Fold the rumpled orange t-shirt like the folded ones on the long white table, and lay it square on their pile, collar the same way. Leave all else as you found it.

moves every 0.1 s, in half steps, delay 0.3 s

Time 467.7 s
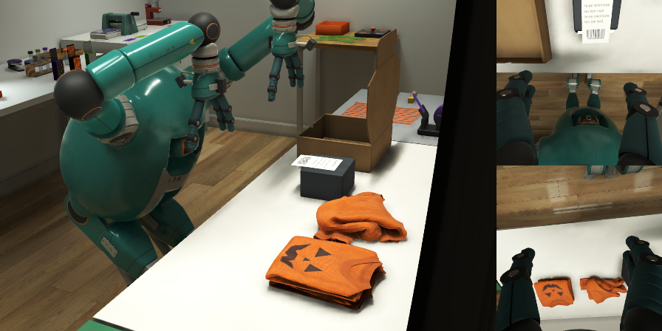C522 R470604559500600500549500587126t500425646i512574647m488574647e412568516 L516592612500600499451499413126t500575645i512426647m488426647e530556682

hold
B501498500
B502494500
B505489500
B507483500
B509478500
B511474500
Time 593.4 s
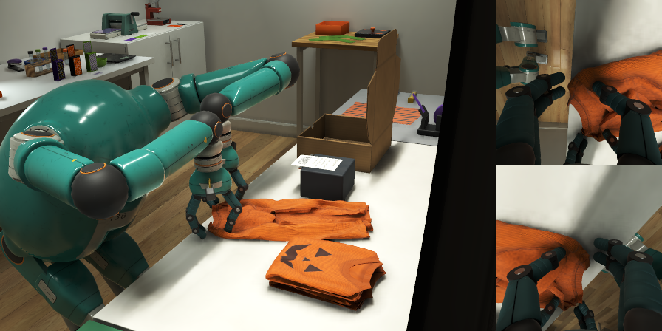C522 R472650532504600500401504488038t500473644i512527646m488528646e430598469 L476649564503600499592497461037t500527645i512473646m488473646e515585627

R503500500t500503501m500496500 L504500499t500494499i500505499m500506499
Rt500504500i500495500m500495500 Lt500479491i500516494m500516494
R503502500t500506499i500496499m500495499 L502502499t500471485i500523491m500523491
R503502500t500518493i500486495m500486495 L502502499t500478489i500519493m500519493
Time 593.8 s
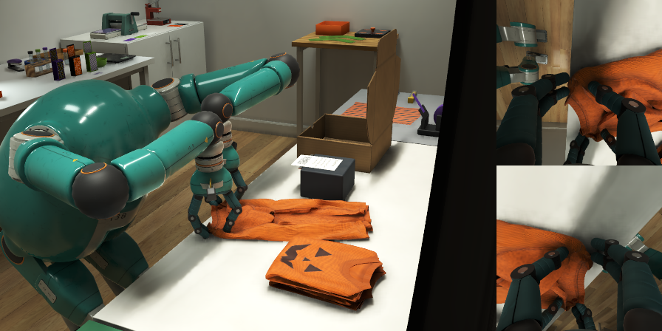C522 R472650533504600500401504488029t500477645i512523647m488523647e430598469 L477649564503600499592497460024t500520645i512479646m488480646e515585627

R503502500t500528486i500478491m500478491 Li500514495
Rt500526486i500479491m500478491 L504500499t500486493m500513495
R503500500t500517492i500485495m500484494 Lt500485492i500515494m500514494
R503500500i500486495 L503502497t500483491i500516493
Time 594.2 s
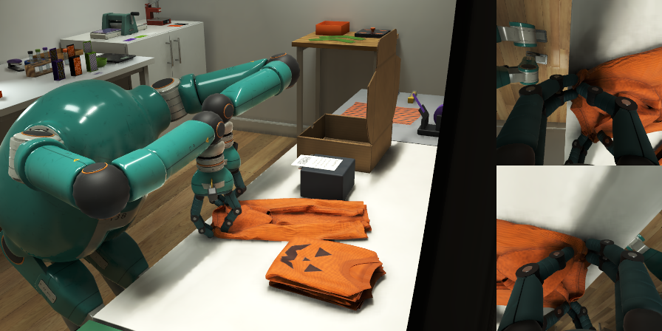C522 R473650533504600500401504488000t500494639i512510642m488510643e430598470 L477650564503600499592497461000t500505639i512491643m488492643e515585627

R503500500t500516491i500485494m500485493 Lm500515493
R503500500t500517490i500484493m500483493 L502502499t500482490i500517492m500516493
Rt500518490i500483493 L503500500
Rm500483492 Li500518492m500517492
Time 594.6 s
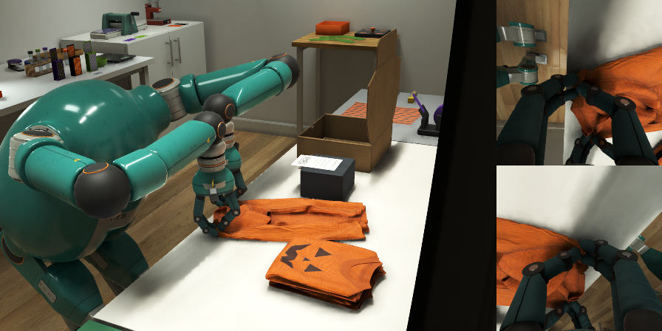C522 R473650533504600500401504488000t500495640i512509643m488509643e431598470 L478650563503600499592497461000t500504640i512491644m488492643e515586627

Rt500519489i500483492m500482492 Lt500482489
Ri500482491m500482491 Lt500481489m500517492
Rt500520488 Li500518491
Li500519491m500518491
hold
Rm500481491 Lt500480488
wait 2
Li500520490m500519491
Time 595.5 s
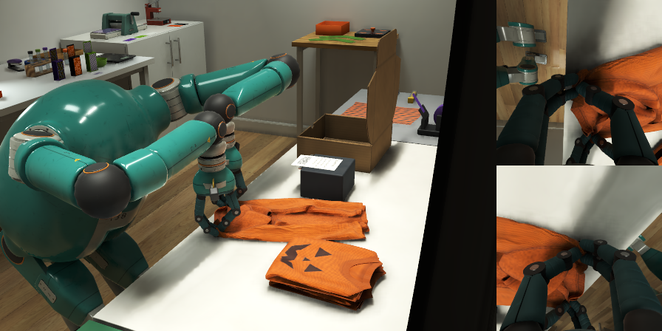C522 R473650533504600500401504488000t500495641i512508644m488508645e431598470 L478650564503600499592497461000t500504641i512491645m488493645e515586628

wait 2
R503500500 L500500500
R504488499503502500500 L503488500498498501500
R507476499503504500500 L504476499497494500500t500479487
R509470498503506500500 L507470499497492500500
R510468499503506500500i500481491 L510470499498494501500
R514466498503506500500 L514470501498494501500i500520490
R517468499503506500500 L517468501499492498500m500519490
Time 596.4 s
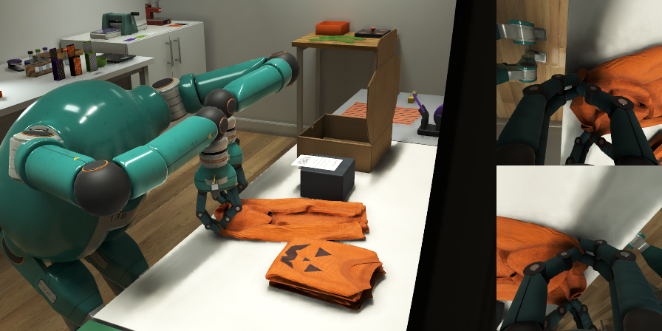C522 R475646532503600502400504491000t500495641i512508644m488508645e431596470 L479645563503600497593496464000t500504642i512491645m488493645e515584629

R518468500502506499500e504478505 L518468500499492498500
R518468500502506499500m500481490 L518468500498494501500e494482515
R523466499504506499500t500521487 L523466502498494501500
R528464500506506500500 L527464501497494500500
